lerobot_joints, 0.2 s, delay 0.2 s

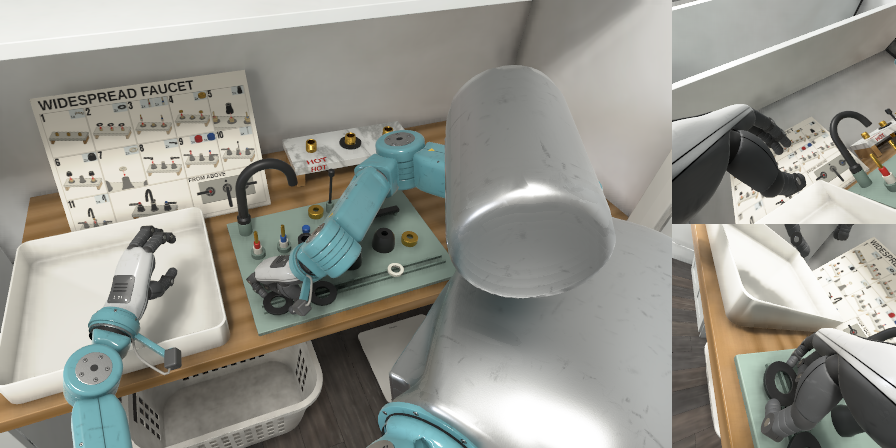R joints 88 15 -89 118 41 -98 95, 451 7 16, 0 0 -100, 100 6 0, 33, tips 15 14 111, 15 79 112, 6 44 66. L joints 48 42 -34 98 126 -29 -57, 588 109 148, 35 -78 -52, -37 39 -84, 40, tips 15 -19 124, 21 -75 125, 4 -74 125. Torso joints 229. Base. Camera 81 375 709, 40 -60 -69, -82 -57 2
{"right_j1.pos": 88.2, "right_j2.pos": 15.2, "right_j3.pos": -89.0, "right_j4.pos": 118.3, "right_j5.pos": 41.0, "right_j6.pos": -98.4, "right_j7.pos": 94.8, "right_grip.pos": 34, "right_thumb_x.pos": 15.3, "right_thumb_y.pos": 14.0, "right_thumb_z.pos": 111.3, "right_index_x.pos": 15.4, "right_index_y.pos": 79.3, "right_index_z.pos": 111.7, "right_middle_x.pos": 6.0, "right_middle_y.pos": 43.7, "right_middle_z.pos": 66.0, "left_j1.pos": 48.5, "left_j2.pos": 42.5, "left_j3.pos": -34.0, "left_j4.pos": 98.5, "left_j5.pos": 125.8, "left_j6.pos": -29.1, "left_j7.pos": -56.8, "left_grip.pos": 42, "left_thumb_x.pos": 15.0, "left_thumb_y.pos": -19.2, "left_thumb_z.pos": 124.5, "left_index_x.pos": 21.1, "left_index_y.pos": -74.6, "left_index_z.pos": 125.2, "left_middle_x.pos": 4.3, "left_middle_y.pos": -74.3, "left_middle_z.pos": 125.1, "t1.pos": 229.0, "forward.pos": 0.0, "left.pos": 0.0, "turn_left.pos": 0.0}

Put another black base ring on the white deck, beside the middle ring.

{"right_j1.pos": 93.3, "right_j2.pos": 16.0, "right_j3.pos": -84.7, "right_j4.pos": 120.4, "right_j5.pos": 47.9, "right_j6.pos": -101.3, "right_j7.pos": 94.1, "right_grip.pos": 19, "right_thumb_x.pos": 15.8, "right_thumb_y.pos": 19.7, "right_thumb_z.pos": 110.8, "right_index_x.pos": 16.0, "right_index_y.pos": 74.2, "right_index_z.pos": 110.8, "right_middle_x.pos": 6.0, "right_middle_y.pos": 44.8, "right_middle_z.pos": 62.5, "left_j1.pos": 48.5, "left_j2.pos": 42.5, "left_j3.pos": -34.0, "left_j4.pos": 98.6, "left_j5.pos": 125.7, "left_j6.pos": -29.0, "left_j7.pos": -56.7, "left_grip.pos": 42, "left_thumb_x.pos": 14.5, "left_thumb_y.pos": -18.7, "left_thumb_z.pos": 124.2, "left_index_x.pos": 21.1, "left_index_y.pos": -74.7, "left_index_z.pos": 125.2, "left_middle_x.pos": 4.3, "left_middle_y.pos": -74.7, "left_middle_z.pos": 125.1, "t1.pos": 228.6, "forward.pos": -0.1, "left.pos": 0.0, "turn_left.pos": 0.0}
